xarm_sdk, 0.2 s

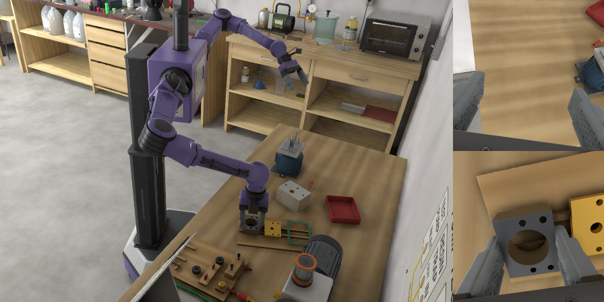R 406 -466 41, 0 0 -100, 100 2 0, 56. L 561 281 272, 57 -51 -64, -66 -75 0, 94. Base. Camera 393 -1442 934, -8 84 -53, 99 13 6
right.set_servo_cartesian([406.2, -466.5, 40.9, -179.9, 0.1, 91.1])
right.set_gripper_position(504)
left.set_servo_cartesian([561.1, 280.7, 272.2, 179.7, -50.0, -41.0])
left.set_gripper_position(850)
base.move(0.0, 0.0, 0.0)

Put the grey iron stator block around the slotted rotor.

right.set_servo_cartesian([406.2, -466.5, 49.8, -180.1, 0.2, 91.1])
right.set_gripper_position(412)
left.set_servo_cartesian([561.1, 280.6, 272.2, 179.7, -50.0, -41.0])
